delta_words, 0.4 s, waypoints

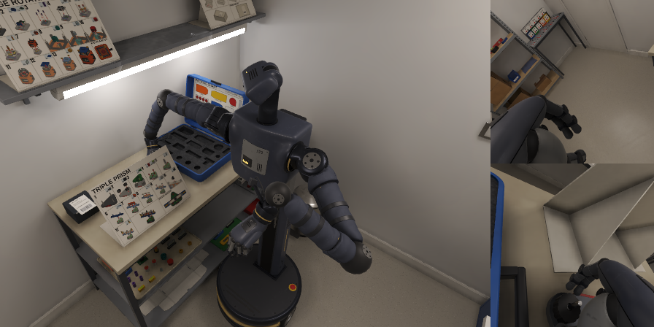R -460 1161 1316, -1 100 -1, 25 -1 -97, 47, tips 15 16 124, 24 78 126, 7 78 125, -10 40 66, -21 39 59. L 8 807 565, 0 100 0, 86 0 51, 21, tips 15 -29 125, 24 -65 125, 7 -65 125, -10 -41 66, -21 -39 60. Base. Camera 1192, 1 64 77, 100 -2 0

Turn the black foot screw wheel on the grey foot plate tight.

R away 1 tipaway 1 ccw 47 open 1t500500500m500500500r500500500l500500500 L right 0 open 1t500500500i500500500m500500500l499500499 B500500500
